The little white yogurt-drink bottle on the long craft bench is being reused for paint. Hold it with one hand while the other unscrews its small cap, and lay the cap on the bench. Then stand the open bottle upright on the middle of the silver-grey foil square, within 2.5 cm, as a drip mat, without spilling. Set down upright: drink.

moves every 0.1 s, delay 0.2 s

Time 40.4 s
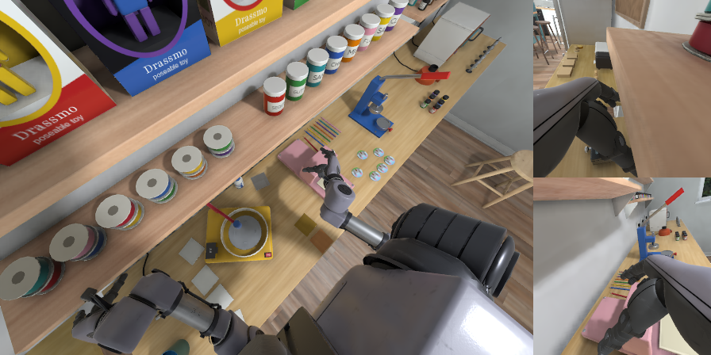C567 R549663334451567556571493570096t515488623i526605624m505606625r484606622l460602603e612633233 L391641222455576546566495575096t515512623i526395624m505394625r484394622l460398603e488651187

hold
B500497500
B499491500
B497481500
B496471500
B495462500
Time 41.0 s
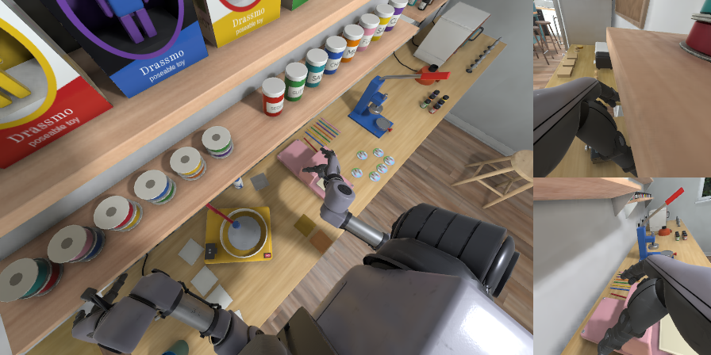C567 R550663335451567556571493570096t515488623i526605624m505606625r484606622l460602603e614633234 L393641223455576546567495574096t515512623i526395624m505394625r484394622l460398603e490651188

B494454500
B493447500
B492441500
B491436500
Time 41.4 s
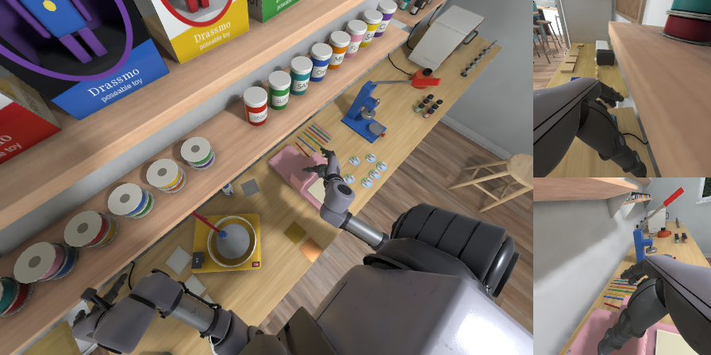C567 R554662342451567556571493570096t515488623i526605624m505606625r484606622l460602603e617632241 L396640230455576546567495574096t515512623i526395624m505394625r484394622l460398603e493650195

B490432500
B490430500
B490428500
B490428500
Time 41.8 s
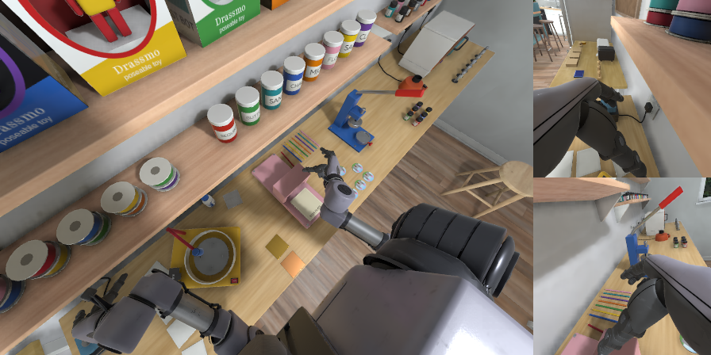C568 R557667335451567556570493571096t515488623i526605624m505606625r484606622l460602603e621638234 L400645222454576546566495575096t515512623i526395624m505394625r484394622l460398603e497655188

B491431500
B491433500
B492438500
B492443500
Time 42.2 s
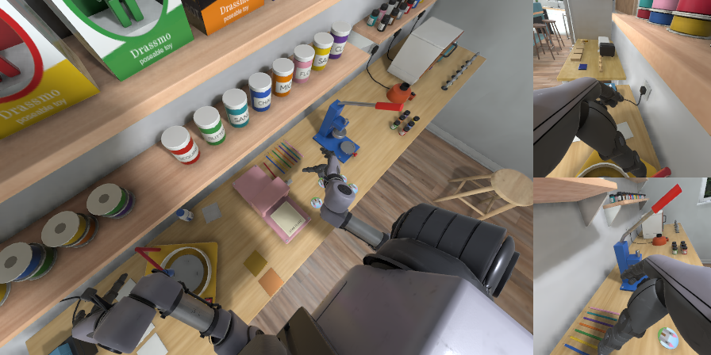C568 R553664337452567556571493570096t515488623i526605624m505606625r484606622l460602603e613634233 L394642226455576546567495574096t515512623i526395624m505394625r484394622l460398603e488652189

B493449500
B494457500
B496466500
B497474500
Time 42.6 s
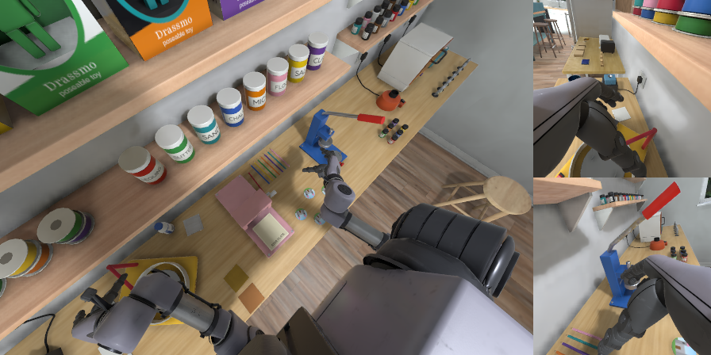C568 R553666342451567555570492571096t515488623i526605624m505606625r484606622l460602603e617637240 L397645227454576546566494575096t515512623i526395624m505394625r484394622l460398603e493654194

B498484500
hold
hold
hold
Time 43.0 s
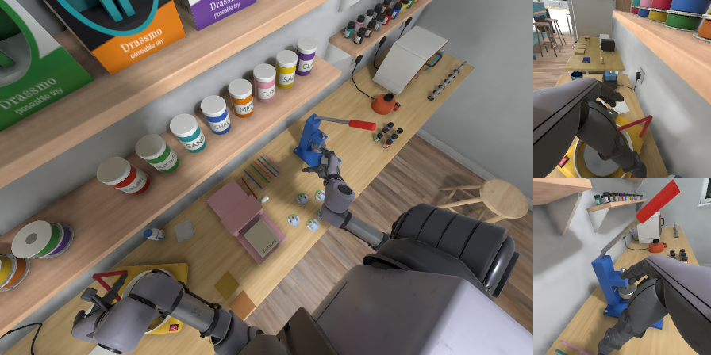C567 R547663339450567555570493571096t515488623i526605624m505606625r484606622l460602603e611634238 L390641224454576545565495575096t515512623i526395624m505394625r484394622l460398603e488651191

hold
hold
hold
hold
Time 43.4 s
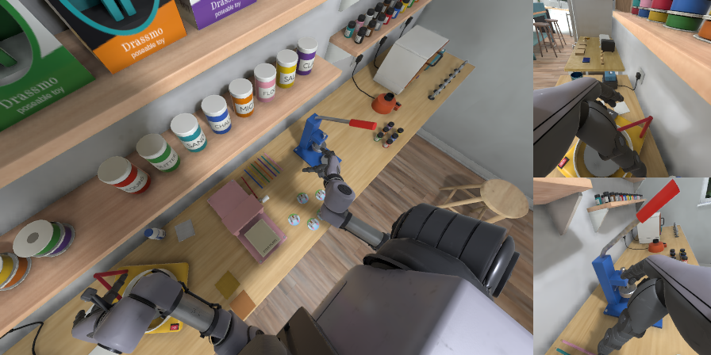C567 R546663339450567555570493571096t515488623i526605624m505606625r484606622l460602603e611634238 L390641224454576545565495575096t515512623i526395624m505394625r484394622l460398603e487651191

Rr500499500
Rr502480500l502492504
Rr504448487l508464505
Rr505437457l512440485
Rr503457447l510446458
Rr501484461l505472454
Rr500499483l501494473
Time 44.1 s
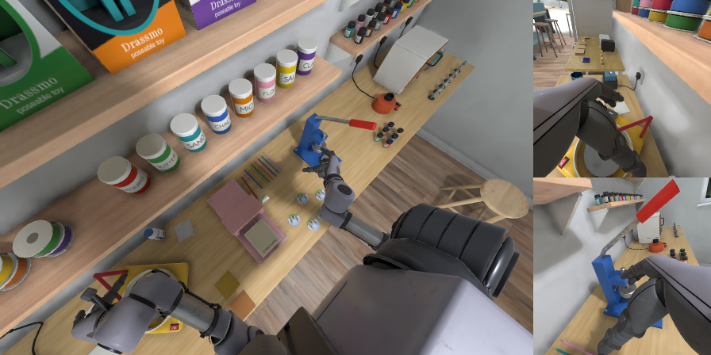C567 R546663339450567555570493571096t515488623i526605624m505606625r488555608l468565608e611634238 L390641224454576545565495575096t515512623i526395624m505394625r484394622l460398603e487651191

Rr500500495l500501490
R499500499500499500500t500501501i500499501m500498500r500501497l500501496 L500501501500501500500t500499501i500501501m500502500r500502500l500501501
R494501496503494498500t500505501i500495501m500495500 L498503508502506502500t500495501i500505501m500505500r500505500l501504502
R487502492506487496500t500508501i499492501m500492500 L496506517504512504500t500492501i499508501m500508500r501508500l501506503
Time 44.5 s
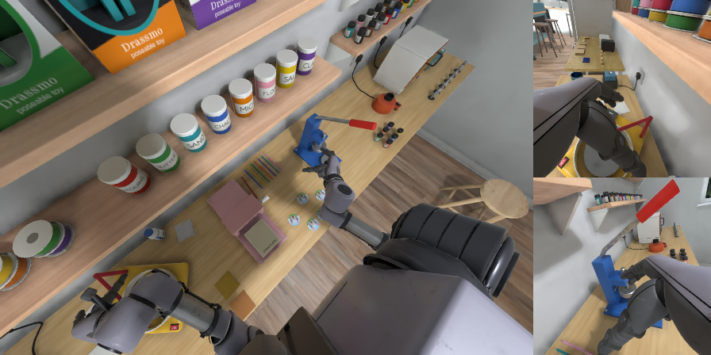C567 R546663339450567555570493571096t515488623i526605624m505606625r489539568l473537563e611634238 L390641224454576545565495575096t515512623i526395624m505394625r484394622l460398603e487651191

R481504487507481494500t500510501i499491500m500490500 L495508525505517506500t500492501i499509500m500510500r501510500l502507503
R477504484508477493500t500511501i500494499m500489500 L496510531506520507500t500494500i499506499m500510500r500505500l501506503
R472504481510474493500t500511500m500489500 L500512537508522509500t500495500m500505500r500505500l501505502
R469505478510472492500t500511500i500496499m500489500 L503513542509524510500t500495500i500498499m500504500r500504500
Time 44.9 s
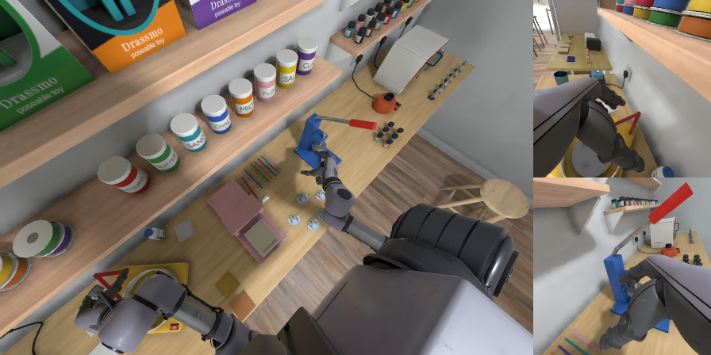C567 R541664335445566551557484581086t515496624i525595627m505598625r489540566l473537560e612632235 L389643231458572555576495565086t515504624i525405627m505402625r485402622l462404606e489651187

R467506477510471491500t500511500i499493500m500489500 L506514544510524511500i500501499
R465505477510471491500t500510500i499491500m500489500 L507515544511524511500t500495501i500501500
R465505476510471491500t500504500i499490500m500495500 L510518543511522512500t500499500i500500499r500501500
R465505476510471491500t500503500i500496500m500496500 L511520542513521513500i500501500l500501500
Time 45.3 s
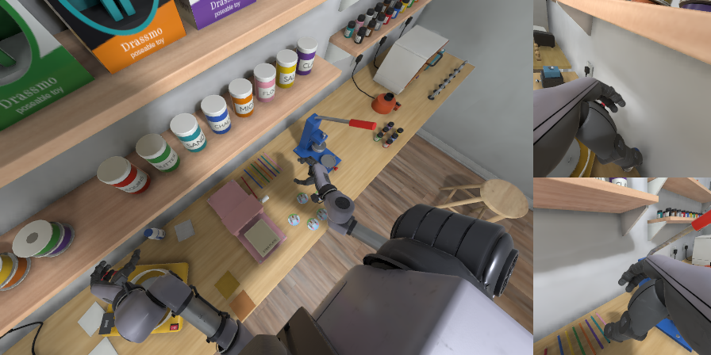C567 R528666326436567538521467592062t515509625i524589626m505584625r489540566l473537560e614630234 L390648248470560575593501536075t515499624i525407626m505408625r485408622l463409608e492651183

R465504476510471491500t500502500i500496500 L511525539515519514500i500501500
R465503476509471491500t500501500i500499500 L509528532516515514500i500501500l500501501
R465502476509471491500t500509499i500494499m500495499r500500498l500500498e495508520 L504529523515507512500l500501501
R466502477509472491500t499500500i500499500m500499500r500499500l500500499e492510522 L500528514514500509500
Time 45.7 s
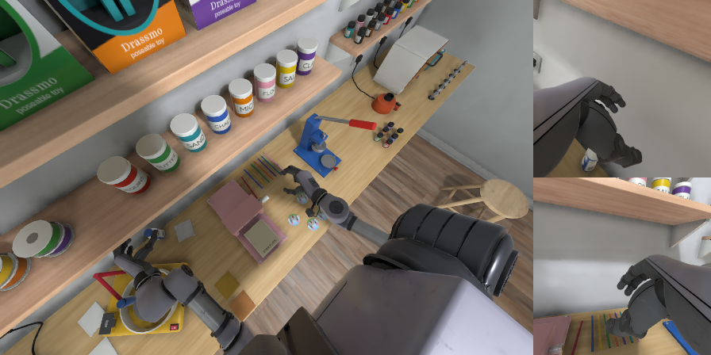C567 R514668316434571522479453586049t515515625i524580626m505578625r489540566l473537560e615630239 L395656266486541590599515508073t515497624i525409625m505409625r485408622l463410608e493651181

R473501482507477492500t499500500i500499500m500501500r500500501e492508520 L497522507510496505500l500499500
R479500486505482493500t500497500r500500501l500500501 L497516502507495503500
R482499488505485494500 L496513499505494502500e495500500
R483499488505486495500 L495513498504493501500e492502494
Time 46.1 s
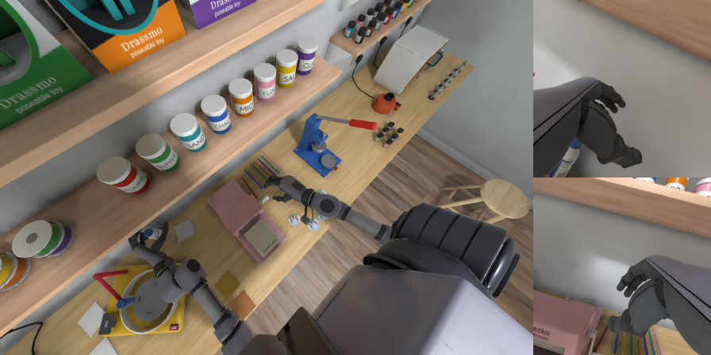C567 R500670305439579506441449563045t515517624i523578626m505576625r489540566l473537559e611634248 L395666273484520597596527510073t515498624i525409625m505409625r485408622l463410609e490651182

R476497483506481493500 L492517496504489499500e491502495
R470496479507476489500 L490521494504484497500
R469494479509474487500 L489525492504480494500
R470492478509474486500 L488526489503478491500
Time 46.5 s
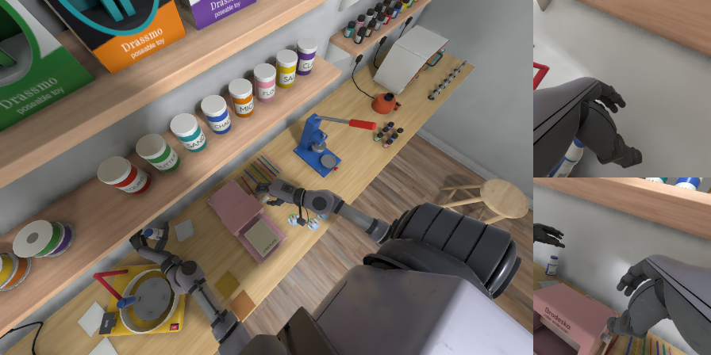C567 R493670299444583500426450546046t515516624i523578626m505577625r489540566l473538560e607638250 L392671272473514595594527522073t515498624i525409625m505409625r485408622l463410609e487652181

R472491478508474486500 L488526489501478488500
R474490480508476487500 L489524492500480487500
R479489484507479489500 L492522496500483487500
R483490486506482490500 L493520497500486488500
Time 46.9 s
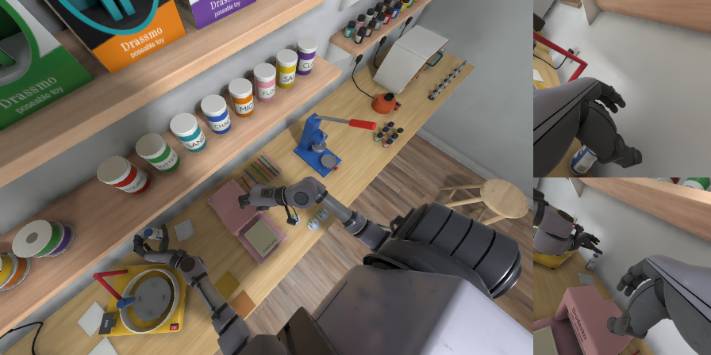C567 R481668290463593495407463510046t515516624i523578626m505577625r489540566l473538560e589647254 L386681267447515584585516550073t515498624i525409625m505409625r485408622l463410609e486652185

R488492490504487491500 L495516499499490491500
R491493492502490493500 L496512501499493493500
R495495495501494496500 L498507501499496495500
hold
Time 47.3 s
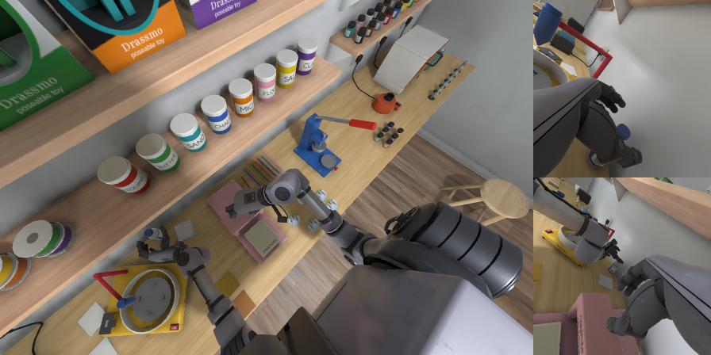C567 R475664284479598496404479481046t515516624i523578626m505577625r489540566l473538560e566652253 L382690266434525570573502568073t515498624i525409625m505409625r485408622l463410609e481651191

hold
hold
L496508501t500499500i500503500m500501500r500501500l500501500
L492517503t500495500i500505500m500505500r500505500l501504501
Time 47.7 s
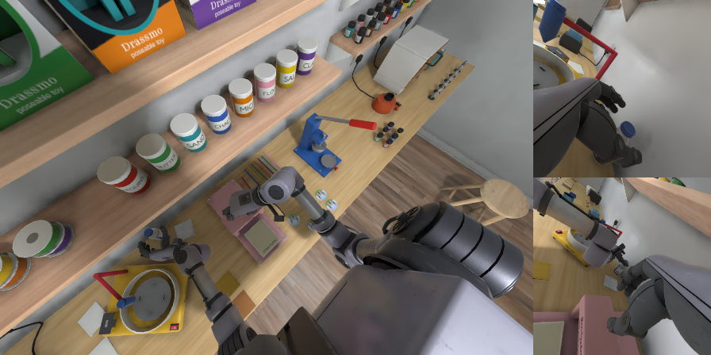C567 R474663283482598496404481478046t515516624i523578626m505577625r489540566l473538560e564653253 L382692266433528569572500570073t515498624i525409625m505409625r485408622l463410609e481651191

L488523505t500492500i500505500m500502500
L487525505t500499500i500502500r500501500l500499500
L487525505t500499500i500501500m500501500r500501500l499497499
L490521504m500502500r500501500
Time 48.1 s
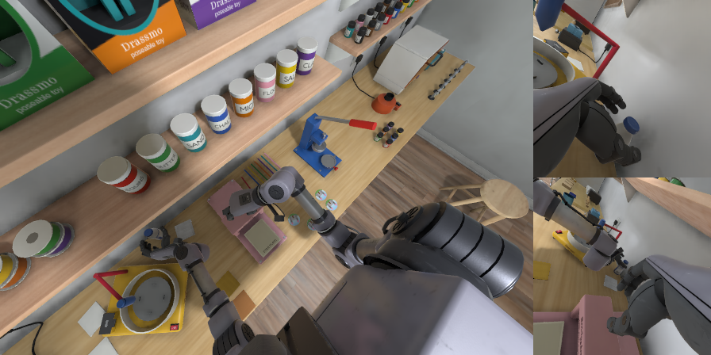C567 R474663283482598496404481478046t515516624i523578626m505577625r489540566l473538560e565653253 L379697267433528569572500570065t515493624i524414625m505412625r486412622l464416611e476651195

L492517504500500500500l499497499
L494512502l499497499
L496507501
hold
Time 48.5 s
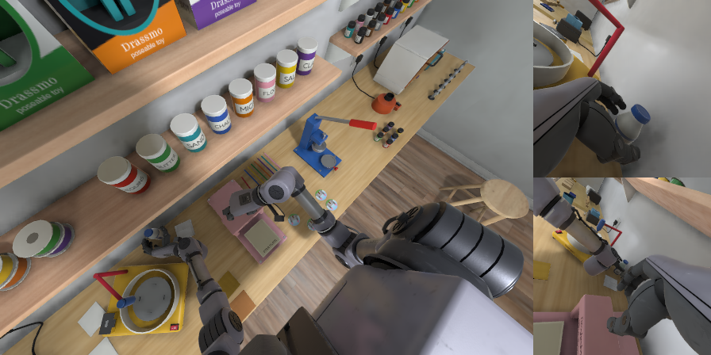C567 R474663283482598496404481478046t515516624i523578626m505577625r489540566l473538560e565653253 L375706268433527569572500569063t515493624i524414625m505413625r486413622l464416610e468648202

hold
Ll500498499
Lt500499500i500503500m500502500r500502500
Lt500495500i499506500m500505500r500505500l500501499
Lm500505500l500500499
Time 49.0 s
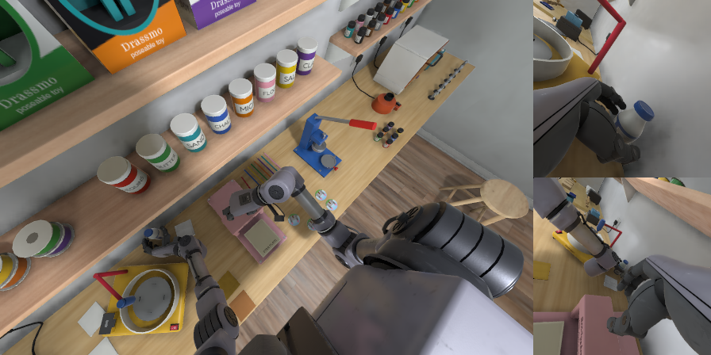C567 R474663283482598496404481478046t515516624i523578626m505577625r489540566l473538560e565653253 L374708269433527569572500570063t515493624i524414625m505413625r486413622l464415610e465647205

Lt500495500i499505500m500505500r500505500l500499499
Lt500496500i500505500m500505500r500505500l499497498
Lt500496500i500505500m500505500r500505500l499497498
Lt500496500i500505500m500505500r500505500l498493498
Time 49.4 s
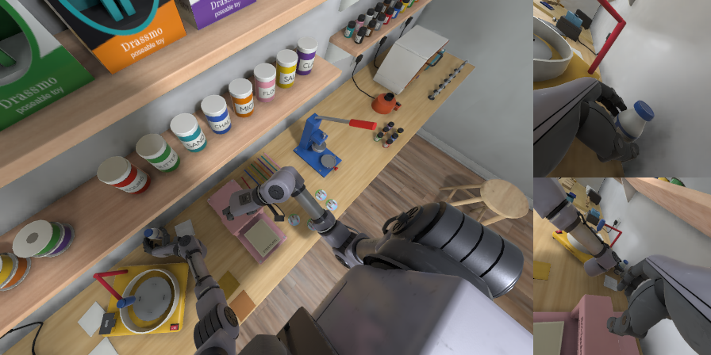C567 R474663283482598496404481478046t515516624i523578626m505577625r489540566l473538560e565653253 L374708269433527569572500570052t515487624i523421625m505419625r486419622l465420611e465647204

Lt500496500i500504500m500505500r500505500l498492498
Lt500496500i500504500m500505500r500505500
Lt500496500i500504500m500505500r500505500
Lt500501500i500499500m500505500r500505500
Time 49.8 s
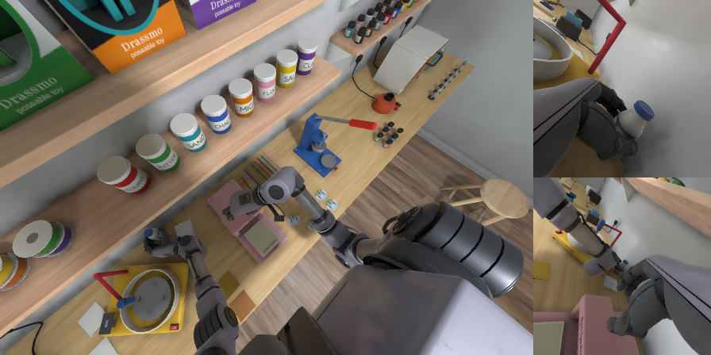C567 R474663283482598496404481478046t515516624i523578626m505577625r489540566l473538560e565653253 L374708269433527569572500570043t515484624i523426625m505425625r487424622l464416611e465647204

Lt500499500i500499500m500501500r500505500
Lt500491498i500504499m500501499
Lt501481497i499509499m500503499l500501500
L500499500t501477495i499511498m500505498r500503499
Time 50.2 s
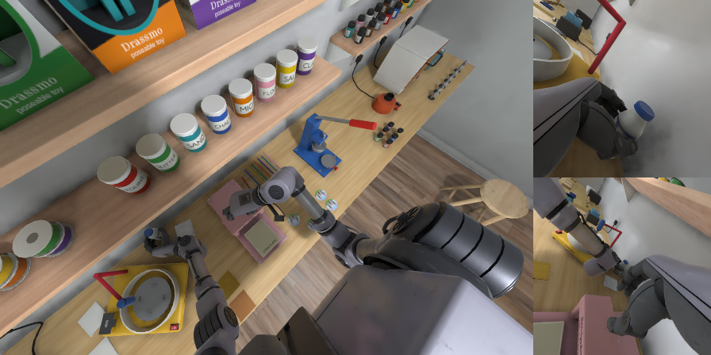C567 R474663283482598496404481478046t515516624i523578626m505577625r489540566l473538560e565653253 L374708269433527569572500570041t515484625i523426625m505429626r487431622l463412609e465647204

L502492499i499511498m500506498r500504499
L505482499t502479495i499513497m500508498l500501500
L511474499
L516467500501499500500m500507498l500501500
